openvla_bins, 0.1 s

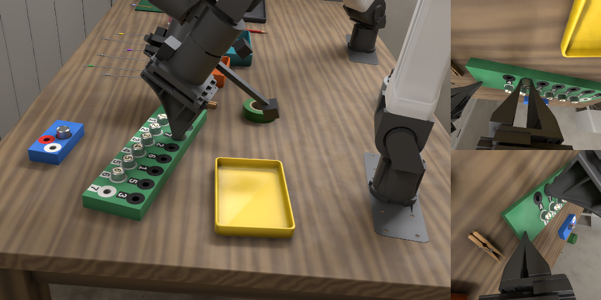R -80 -86 802, -38 93 -4, -36 -18 -91, 0. L -68 -31 714, -55 62 57, -26 52 -82, 18. Camera 407, 8 -83 -55

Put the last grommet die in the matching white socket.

128 128 128 128 128 128 0 128 127 128 128 128 127 43
